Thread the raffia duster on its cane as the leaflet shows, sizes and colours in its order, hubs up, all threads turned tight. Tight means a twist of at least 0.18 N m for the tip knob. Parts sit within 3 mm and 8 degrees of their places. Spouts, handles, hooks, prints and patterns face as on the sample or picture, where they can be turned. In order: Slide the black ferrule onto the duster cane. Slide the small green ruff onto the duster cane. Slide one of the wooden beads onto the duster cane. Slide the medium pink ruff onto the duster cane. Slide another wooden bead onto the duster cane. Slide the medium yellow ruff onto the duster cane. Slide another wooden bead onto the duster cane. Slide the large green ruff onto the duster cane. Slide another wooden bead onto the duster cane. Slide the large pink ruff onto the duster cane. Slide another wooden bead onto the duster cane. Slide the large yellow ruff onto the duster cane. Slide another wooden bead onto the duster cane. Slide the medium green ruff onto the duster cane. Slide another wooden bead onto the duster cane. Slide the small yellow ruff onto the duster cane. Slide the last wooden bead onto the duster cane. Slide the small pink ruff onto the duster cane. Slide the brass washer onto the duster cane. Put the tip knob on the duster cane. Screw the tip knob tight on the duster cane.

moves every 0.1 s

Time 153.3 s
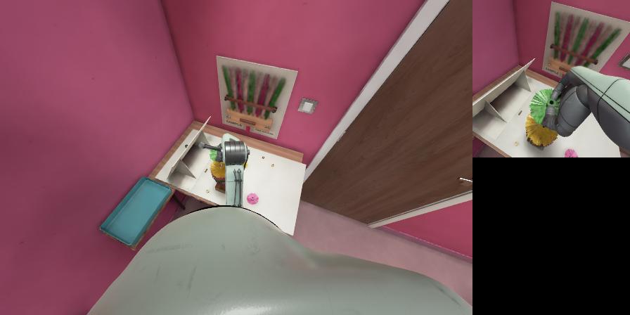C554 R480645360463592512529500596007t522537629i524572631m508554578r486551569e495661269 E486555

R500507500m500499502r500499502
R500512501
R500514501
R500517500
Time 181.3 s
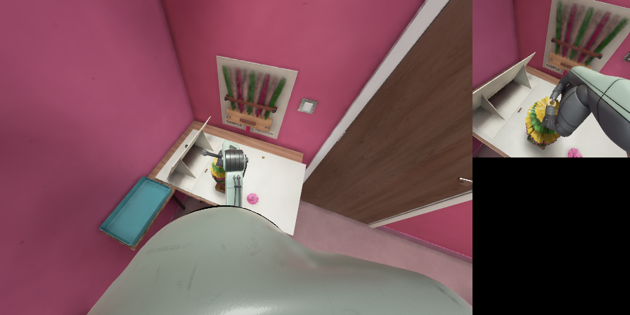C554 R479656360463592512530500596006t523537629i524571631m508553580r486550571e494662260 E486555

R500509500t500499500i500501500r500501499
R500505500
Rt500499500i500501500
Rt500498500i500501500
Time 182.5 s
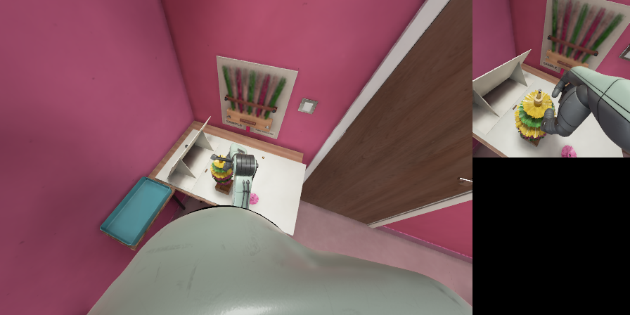C554 R489659357463592512528500596018t522530629i523583631m508552589r486548579e495663256 E486555

R534534487500497500500r500500501
R529542487500495500500
R526546487500492499500
R525547486500488499500
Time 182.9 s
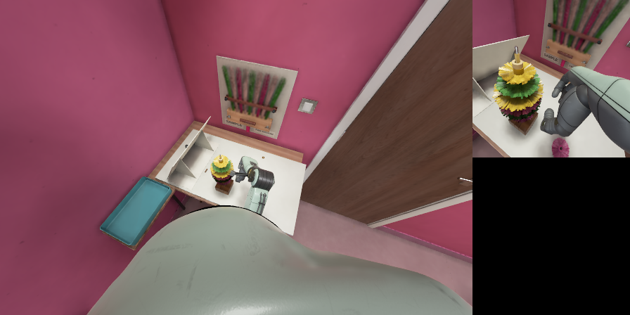C554 R502678351461592507518500598018t522530629i523583631m508552590r486548580e494663245 E486555

R524546485500487500500
R524546485500489500500
R523547484
R521548483499500499500
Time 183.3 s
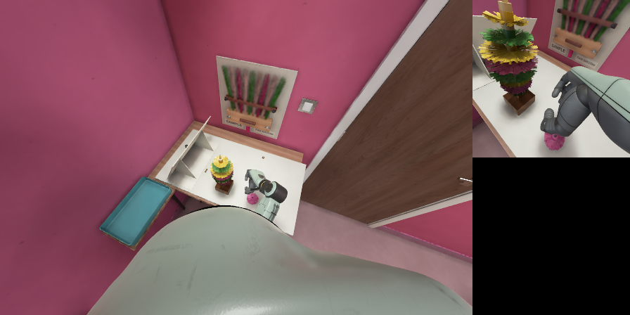C554 R512699343460592502505500600018t522530629i523583631m508552590r486548580e491663241 E486555

R520547482499503499500
R520547483500504499500
R518546486500504499500
R515544492500504499500
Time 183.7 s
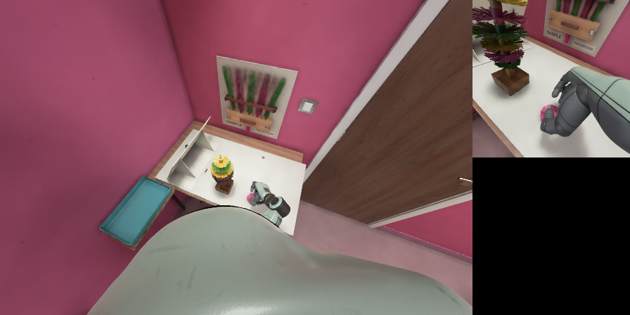C554 R520717337460592504510500600018t522530629i523583631m508552590r486548580e489663239 E486555

R510538497
R505530501
R502518502
R500506501
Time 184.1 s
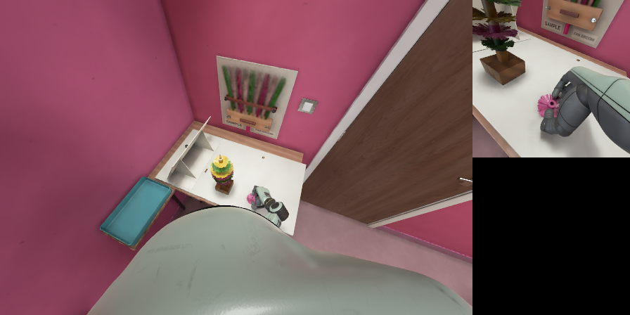C554 R523731337460592505512500599018t522530629i523583631m508552590r486548580e490663241 E486555

hold
hold
R501505504
R502510507t500502500i500498500
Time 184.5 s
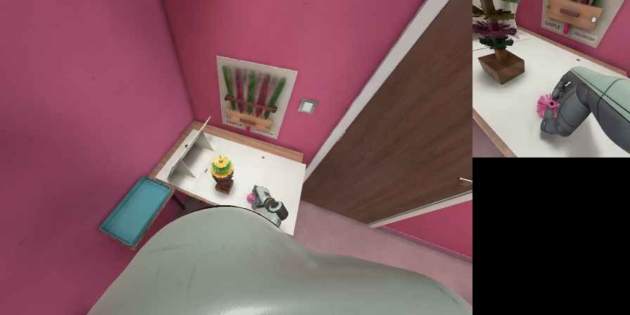C554 R523733338461592505512500599018t522530629i523583631m508552590r486548580e491663242 E486555

R502511506t500505500i500495500
R501510503500501499500t500509500
R500506500t500508500i501495500
Rt500501500i501495500
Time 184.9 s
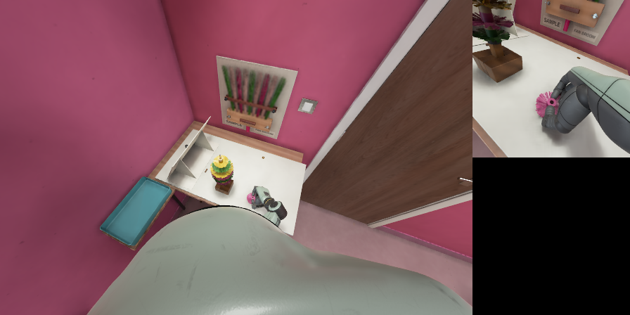C554 R524736339462592505513500599007t523538629i524577630m508552590r486548580e492663243 E486555

Rt499494500
Rt500495499i500499499
Rt500500499i500499499m500500497r500500497
Rt500506499i500495498m500499496r500500496
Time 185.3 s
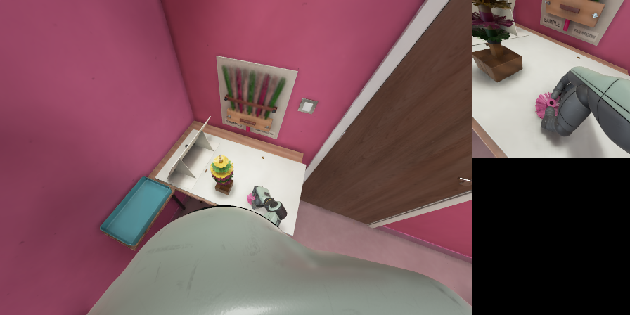C554 R524736339462592505513500599009t523535628i524574630m508552588r486548578e492663243 E486555

Rt500506499
R499498500t500505499m500500496r500500497
R499488500t500503499i500497499m500500496r500500497
R499475501t500501500i500498500m500500496r500500497
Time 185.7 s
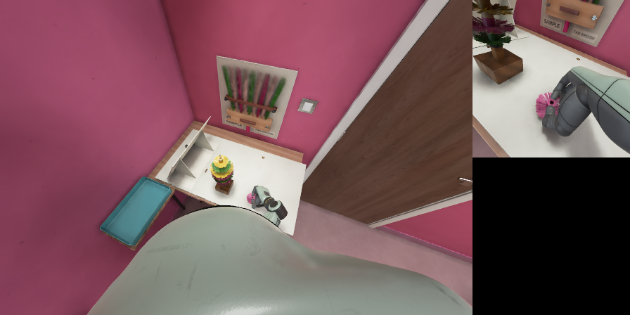C554 R523732339462592505513500599006t522537628i524573630m508552583r486548574e491663242 E486555

R498463503500499500500m500500497r500501497
R495455504500498500500m500501498
R492451506500498500500t500502499m500501498r500501498
R490450508500498501500t500503499i500496498m500501498r500501498
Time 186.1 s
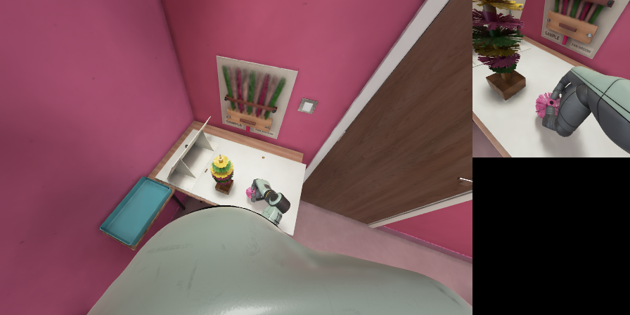C554 R521712341462593504511500599007t522537628i524573631m508553580r486550571e490663241 E486555

R488449509i501496498m500501497r500501498
R487450509500499501500t501504499i501495498r500501498
R485451510t501505498i501495498m500501498r500501498
R484451510
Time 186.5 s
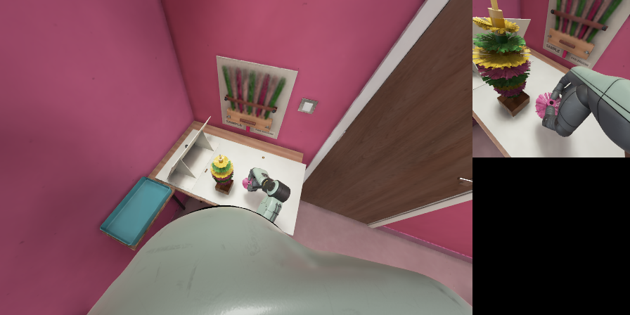C554 R515690345462592504510500600007t523537628i524572630m508554577r486551568e492663243 E486555

R483451510t500506498i501494498m500500499r500501499
R482452511
R481453511500501501500
R480453510500502501500
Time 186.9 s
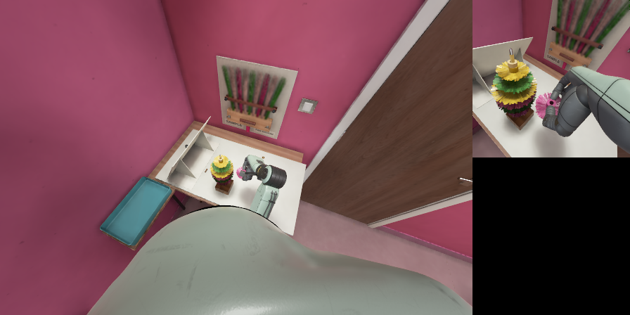C554 R506668350462592505511500599006t522537628i524572631m508554576r486552568e496663250 E486555

R479453510500502501500
R478455511499502500500
R474460512500502500500
R470467512500502501500
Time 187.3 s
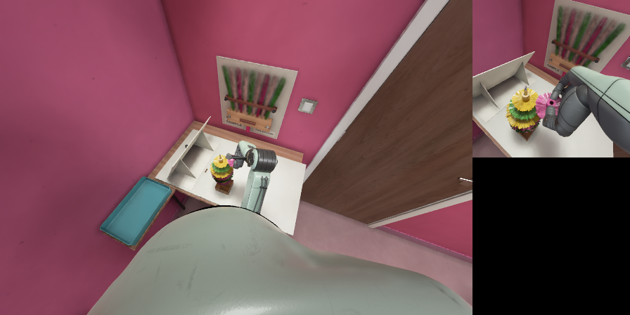C554 R495650355462592506515500599006t522537628i524572631m508554576r486552568e500662263 E486555

R467478511500503501500
R465487511500504501500
R468494509500503500500
R475499506500502500500
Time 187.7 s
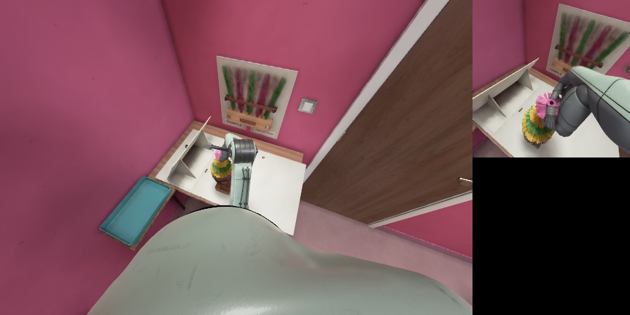C554 R482644359463592507520500598006t522537628i524572631m508554576r486552568e497660271 E486555

R487501503
R497500501
Rt502505499
Rt501503499i500497498
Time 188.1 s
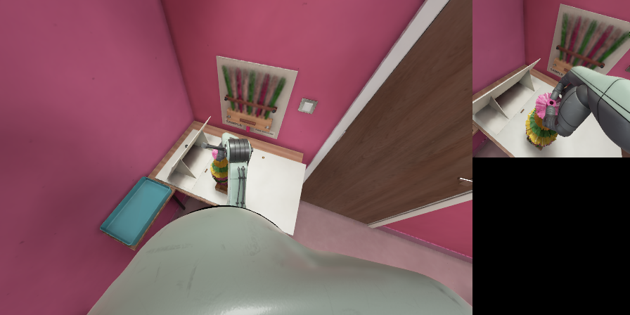C554 R479645360462592508521500598007t523537629i524572631m508554576r486552568e495660271 E486555

R500501500t501502499m500500502r500499502
R500507500m500499503r500499503
R500513500m500499503r500499503
R500515500m500499502
